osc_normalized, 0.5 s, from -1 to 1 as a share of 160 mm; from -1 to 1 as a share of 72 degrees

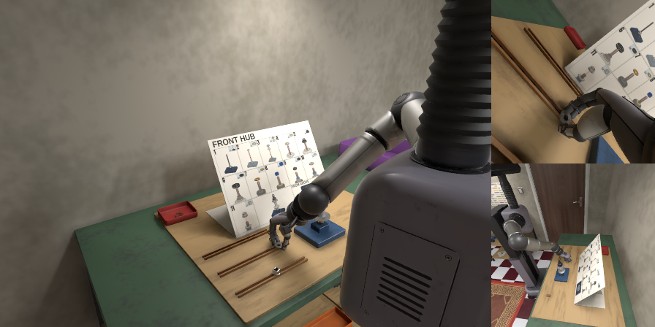R 436 -225 24, 0 0 -100, 99 -15 0, 19, tips 12 23 105, 20 55 106, 5 53 105, -8 34 54. Base. Camera -14 341 549, 67 -65 -37, -70 -72 -1

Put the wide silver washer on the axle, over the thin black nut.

[-0.016, -0.056, 0.302, 0.000, 0.000, 0.000, 0.61, 0.000, 0.000, 0.000, 0.000, 0.000, 0.000, 0.000, 0.000, 0.000, 0.000, 0.000, -0.007, 0.000, 0.000, 0.000]
